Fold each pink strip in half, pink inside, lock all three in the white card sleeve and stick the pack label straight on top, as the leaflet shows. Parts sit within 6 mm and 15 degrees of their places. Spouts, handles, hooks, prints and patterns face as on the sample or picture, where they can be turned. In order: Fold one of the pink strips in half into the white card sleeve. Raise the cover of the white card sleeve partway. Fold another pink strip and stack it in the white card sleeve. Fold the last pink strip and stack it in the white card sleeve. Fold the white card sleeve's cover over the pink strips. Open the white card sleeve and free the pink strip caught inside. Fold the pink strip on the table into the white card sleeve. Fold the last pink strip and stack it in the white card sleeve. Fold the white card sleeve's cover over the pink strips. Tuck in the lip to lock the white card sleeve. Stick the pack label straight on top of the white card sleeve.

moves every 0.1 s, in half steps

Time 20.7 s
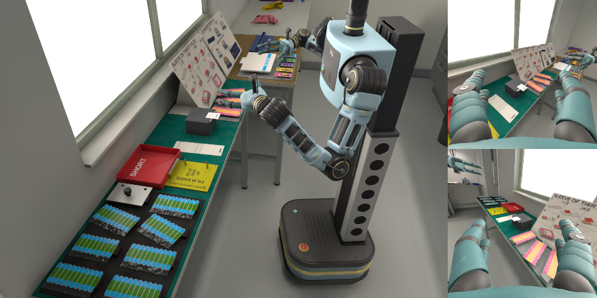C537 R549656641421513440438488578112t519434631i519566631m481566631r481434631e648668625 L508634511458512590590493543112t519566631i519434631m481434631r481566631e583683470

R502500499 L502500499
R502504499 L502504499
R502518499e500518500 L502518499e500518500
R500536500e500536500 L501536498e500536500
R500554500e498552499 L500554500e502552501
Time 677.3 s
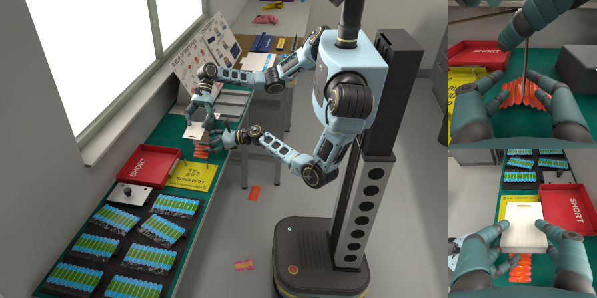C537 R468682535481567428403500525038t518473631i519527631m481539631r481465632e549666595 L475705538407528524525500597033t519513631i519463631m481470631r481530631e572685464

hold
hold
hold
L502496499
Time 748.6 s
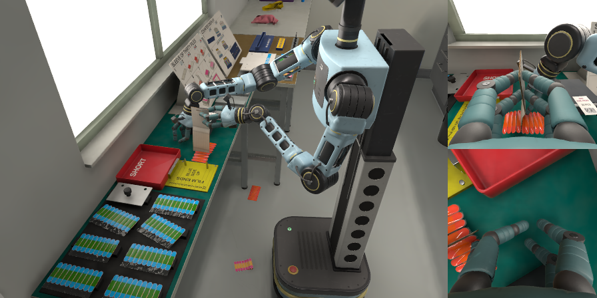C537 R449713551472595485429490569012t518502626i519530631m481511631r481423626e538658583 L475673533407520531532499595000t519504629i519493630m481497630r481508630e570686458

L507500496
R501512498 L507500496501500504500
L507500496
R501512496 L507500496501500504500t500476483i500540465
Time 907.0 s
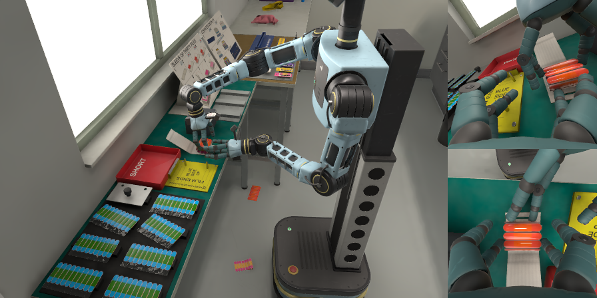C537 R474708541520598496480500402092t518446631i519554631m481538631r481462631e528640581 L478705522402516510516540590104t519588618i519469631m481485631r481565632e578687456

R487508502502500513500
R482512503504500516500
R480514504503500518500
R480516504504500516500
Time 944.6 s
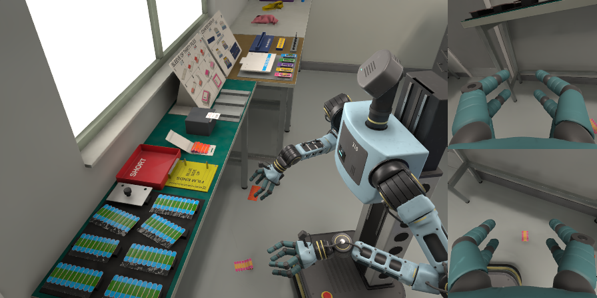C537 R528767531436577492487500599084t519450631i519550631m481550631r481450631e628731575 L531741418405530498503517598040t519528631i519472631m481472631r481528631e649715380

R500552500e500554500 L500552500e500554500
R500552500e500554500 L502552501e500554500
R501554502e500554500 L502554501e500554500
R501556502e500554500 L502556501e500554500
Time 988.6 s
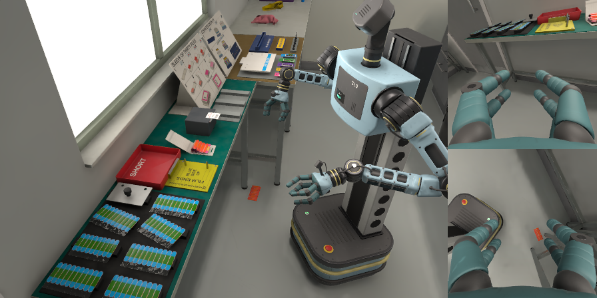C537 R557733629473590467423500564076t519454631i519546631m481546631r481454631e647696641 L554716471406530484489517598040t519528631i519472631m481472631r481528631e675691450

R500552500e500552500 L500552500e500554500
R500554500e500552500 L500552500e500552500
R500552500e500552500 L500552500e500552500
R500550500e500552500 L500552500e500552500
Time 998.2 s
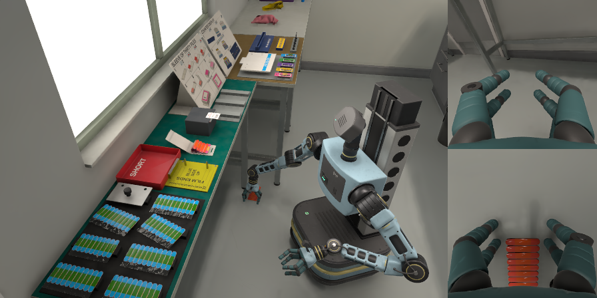C537 R533914658494598480405500530076t519454631i519546631m481545631r481454631e590814641 L554823471406530484489517598040t519528631i519472631m481472631r481528631e675800449

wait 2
Rt500505500i500495500m500495500r500506500
Rt500511500i500489500m500488500r500512500
Rt500511500i500489500
Rt500511500i500489500m500488500r500512500
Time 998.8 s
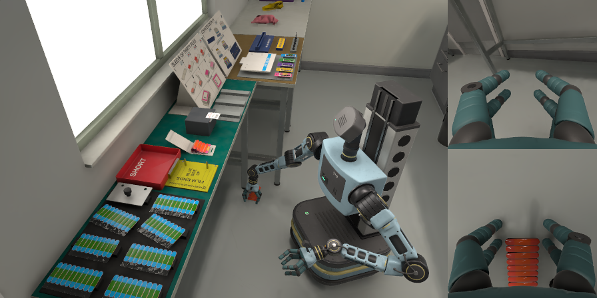C537 R533914658494598481405500530063t519461632i519541631m481543631r481456631e590814641 L554824471406530484489517598040t519528631i519472631m481472631r481528631e675800449

Rt500511500i500488500m500488500r500512500
Rt500505500i500490500m500488500r500512500
Rt500505500i500495500m500488500r500512500
Rt500503499i500497499m500497500r500503500
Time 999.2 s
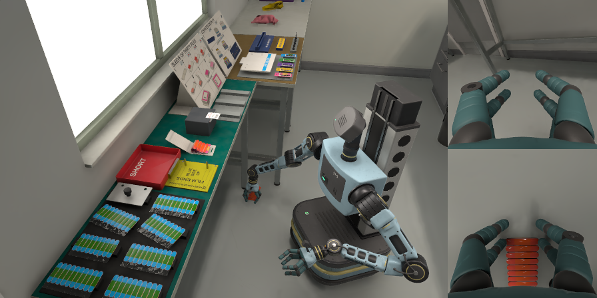C537 R532913658493598481405500530040t519472632i519528631m481535632r481465631e590814641 L554824471406530484489517598040t519528631i519472631m481472631r481528631e675800449

Rt500507498i500493498m500492499r500508499
Rt500510498i500487497m500487498r500513498
Rt500509498i500487497m500485497r500515498
Ri500489497m500485497r500514497
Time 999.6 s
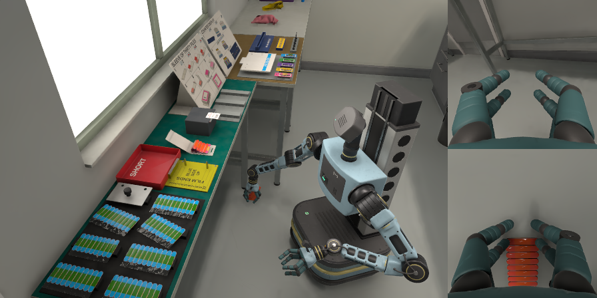C537 R533913658494598481405500530021t519481630i519518629m481530631r481470631e590814641 L554824471406530484489517598040t519528631i519472631m481472631r481528631e675800449

Rt500493501i500508502m500495500r500505500
Rr500506501
Rt500492502i500511503m500494501r500507501
Rm500493500r500508500
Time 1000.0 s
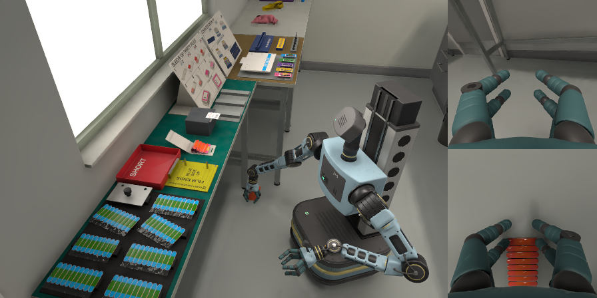C537 R533913658494598481405500530031t519476630i519523630m481530631r481470631e590814641 L554824471406530484489517598040t519528631i519472631m481472631r481528631e675800449

Rm500492500r500508500
Rm500491499r500509499
Rr500510499
Rm500490499r500511499
Rm500489498
R500506494r500512498
R498506487m500488498r500513498
R496506478m500487498r500514498
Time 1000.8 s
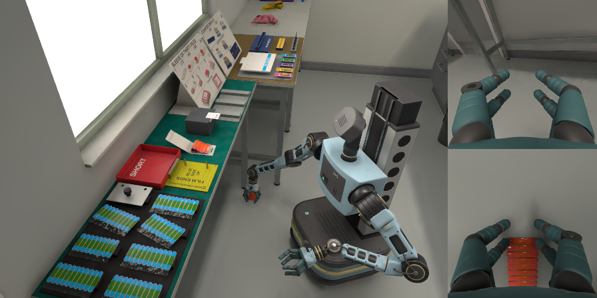C537 R532913658494598481405500530036t519474631i519526631m481530632r481470632e590814641 L554824471406530484489517598040t519528631i519472631m481472631r481528631e675800449

R494506473m500487497r500515497
R494506471m500486497
R494506471m500485497r500516497
R495506475m500484496r500517496
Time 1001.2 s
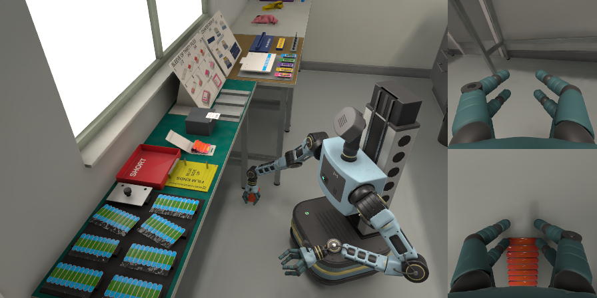C537 R531913654494598481405500530036t519474631i519526631m481530632r481470632e591815640 L554824471406530484489517598040t519528631i519472631m481472631r481528631e675800449

hold
Rm500483496r500518496
Rm500482495r500519495
Rm500481495
Rr500520495
Rm500480495
Rm500479494r500521494
Rm500478494r500522494
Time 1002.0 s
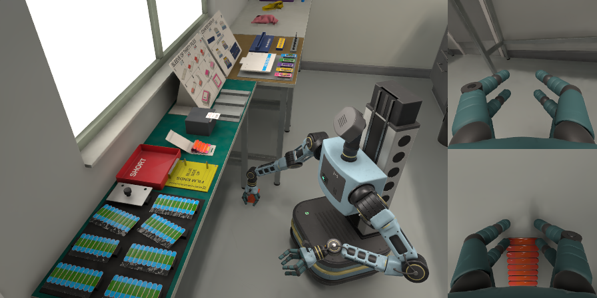C537 R531913653494598481405500530036t519474631i519526631m481530632r481470632e591815640 L554824471406530484489517598040t519528631i519472631m481472631r481528631e675800449

R499506489
R496506478m500477493r500523493
R493506467m500476493r500524493
R491506462
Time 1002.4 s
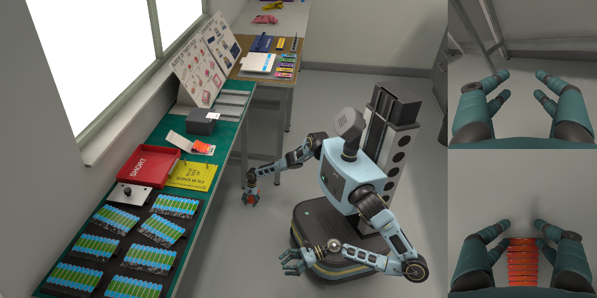C537 R530913650494598481405500530036t519474631i519526631m481530632r481470632e592815639 L554824471406530484489517598040t519528631i519472631m481472631r481528631e675800449

R489506459m500475492r500525492
R488506457m500474492
R489506459m500473492r500526492
R491506462r500527492
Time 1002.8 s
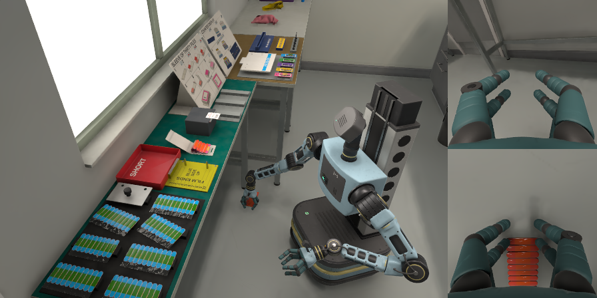C537 R528913644494598481405500530036t519474631i519526631m481530632r481470632e592816637 L554824471406530484489517598040t519528631i519472631m481472631r481528631e675800449

R492506470m500472491r500527491
R496506480m500471491r500528491
Rm500470490
Rr500529490
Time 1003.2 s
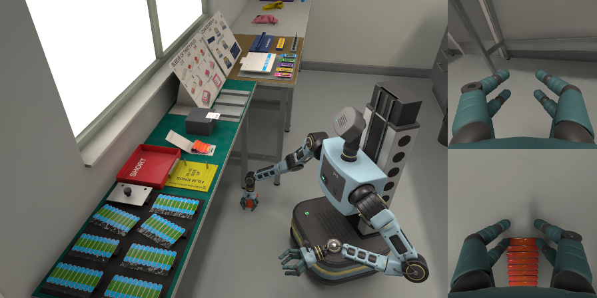C537 R527913641494598481405500530036t519474631i519526631m481530632r481470632e592817636 L554824471406530484489517598040t519528631i519472631m481472631r481528631e675800449

Rm500469490r500530490
Rm500468489
Rr500531489
Rm500467488r500532489
R501496496498502499500m500466488r500532488
R503482497498504499500r500533488
R503472503501514498500m500465487
R505472512501528496500m500464487r500534487
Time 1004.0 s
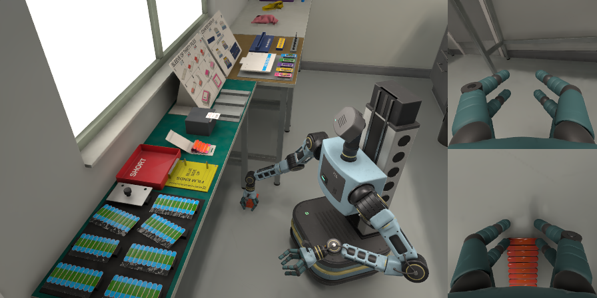C537 R527911641494598481405500533036t519474631i519526631m481530632r481470632e594817637 L554824471406530484489518598040t519528631i519472631m481472631r481528631e675800449

R507482519501540496500m500464486
R508492521502546494500m500463486r500535487
R508496521504548495500m500463485r500536486
R508498521504550493500m500462485
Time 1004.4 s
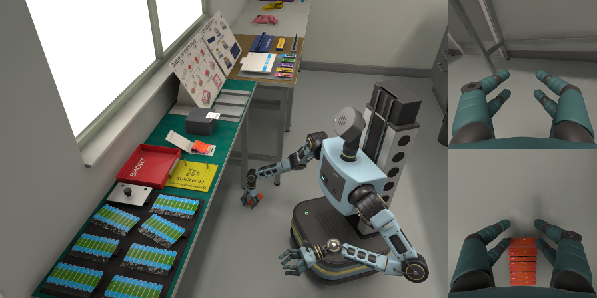C537 R528909644492598484416503555036t519474631i519526631m481530632r481470632e597817638 L554823471406530484489518598040t519528631i519472631m481472631r481528631e675800448

R508500521504550493500m500461484r500537485
R506500521504550493500
R506500521504548495500m500460483r500538484
R506500521504548495500
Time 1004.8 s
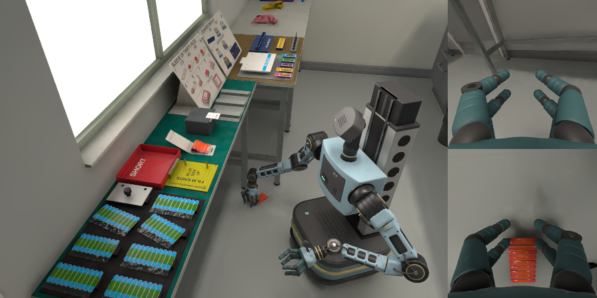C537 R529909647492599488433504574036t519474631i519526631m481530632r481470632e599818638 L554824471406530484489518598040t519528631i519472631m481472631r481528631e675800448

R508500521504548495500m500459482r500539483
R508500521504550493500
R508498521504550493500r500540483
R506498521504548493500
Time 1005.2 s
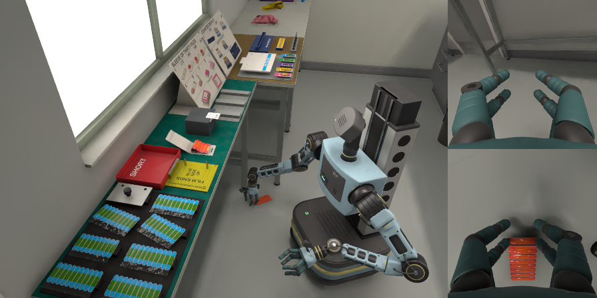C537 R531909651493599492457505590036t519474631i519526631m481530632r481470632e599819637 L554824471406530484489518598040t519528631i519472631m481472631r481528631e675800449

R506498521504548495500r500541482
R506500521504548495500m500458482
R506500521504548493500
R506500521504548493500
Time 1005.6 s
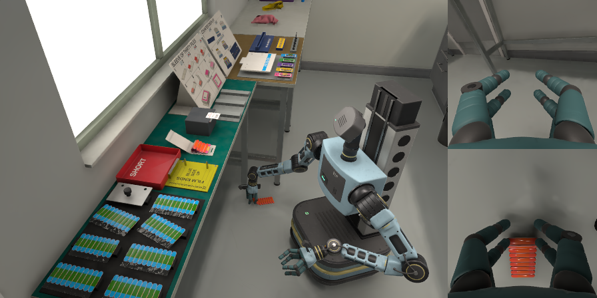C537 R532909655495600496487504599036t519474631i519526631m481530632r481470632e599819636 L554824471406530484489518598040t519528631i519472631m481472631r481528631e675800449

R506500521504548493500
R506500521504550493500
R506498521504548495500
R507498519504542495500
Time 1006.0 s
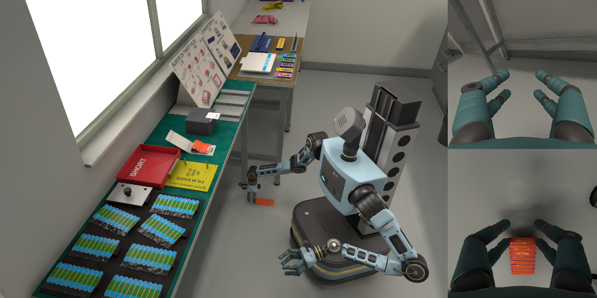C537 R533909659498600499516502599036t519474631i519526631m481530632r481470632e597819635 L554824471406530484489518598040t519528631i519472631m481472631r481528631e675800449

R504498514503532497500
hold
R501500504501508498500
hold
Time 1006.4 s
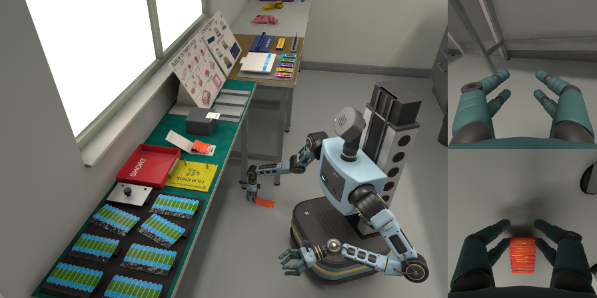C537 R534909661500600500530500595036t519474631i519526631m481530632r481470632e596819634 L554824471406530484489518598040t519528631i519472631m481472631r481528631e675800449

hold
hold
hold
hold
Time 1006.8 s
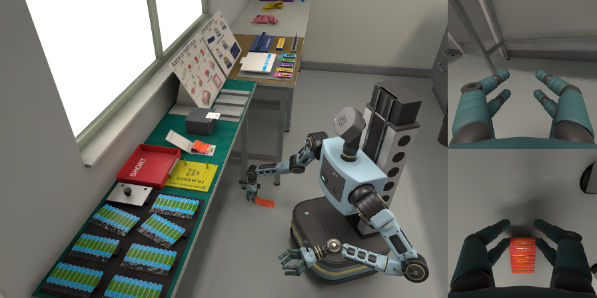C537 R534909661500600500530500595036t519474631i519526631m481530632r481470632e596819634 L554824471406530484489518598040t519528631i519472631m481472631r481528631e675800449

hold
hold
hold
hold
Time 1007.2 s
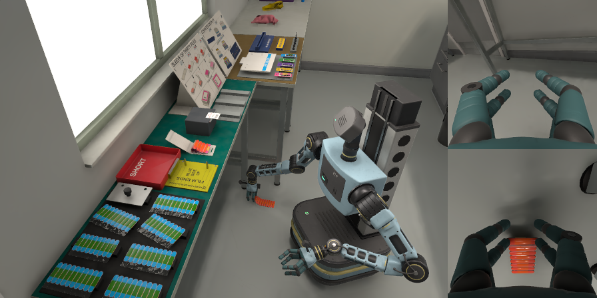C537 R534909661500600500530500595036t519474631i519526631m481530632r481470632e596819634 L554824471406530484489518598040t519528631i519472631m481472631r481528631e675800449

R507484498503498511500
R512470495505494525500
R521454494508490536500
R523446492511490541500
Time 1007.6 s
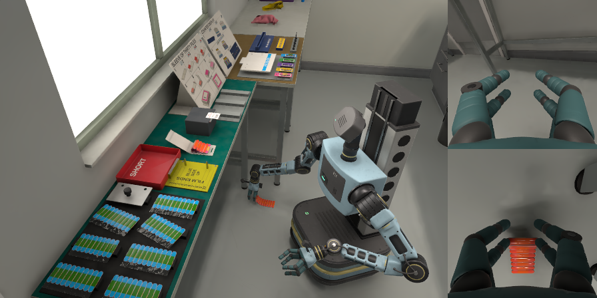C537 R535905660490599502527501596036t519474631i519526631m481530632r481470632e606821634 L554824471406530484489518598040t519528631i519472631m481472631r481528631e675800449

R526442491511488545500e629494495
R526440489511486545500
R529436486509484547500
R530432484506480544500
